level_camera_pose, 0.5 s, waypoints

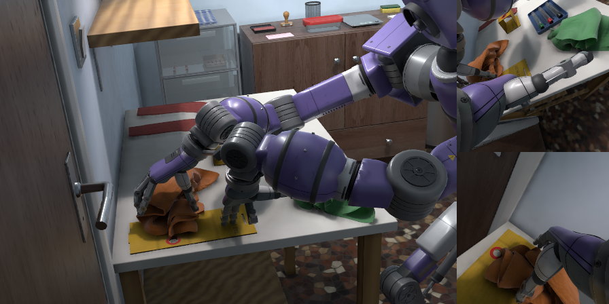R -185 613 1034, -12 99 -2, -98 -12 -17, 96, tips 15 -13 123, 21 106 124, 4 106 125, -13 107 122. L -2 625 912, 10 94 -32, 29 -34 -90, 64, tips 123 -19 41, 21 -42 64, 4 -154 100, -17 -145 98. Base. Camera 1432, -4 43 90, 100 8 0
R454653508488599498402488483096t500500500i500500500m500500500r500500500 L499656478510594468529466410064t500500500i500500500m500500500r500500500 B500500500

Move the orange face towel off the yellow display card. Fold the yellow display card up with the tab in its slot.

R454657508488599498402488483096t500501500 L500661475511594468529466411051m499508509
